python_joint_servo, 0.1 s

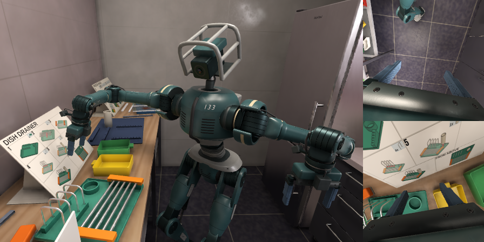R joints 97 66 -90 103 -102 96 92, 475 -386 168, 16 -23 -96, -83 -56 0, 80. L joints 113 120 -91 133 -85 112 -131, 197 460 172, 0 -1 -100, -57 82 0, 110. Torso joints 365. Base. Camera 818 452 604, -74 -57 -35, -62 79 3
right.servo_j([1.694, 1.151, -1.572, 1.800, -1.779, 1.678, 1.601])
right.gripper.move(0.080)
left.servo_j([1.979, 2.097, -1.584, 2.318, -1.480, 1.958, -2.294])
left.gripper.move(0.110)
torso.move(0.365)
base.move(0.000, 0.000, 0.000)

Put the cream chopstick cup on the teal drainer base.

right.servo_j([1.694, 1.321, -1.560, 1.910, -1.798, 1.669, 1.520])
left.servo_j([1.979, 2.098, -1.584, 2.319, -1.481, 1.958, -2.293])
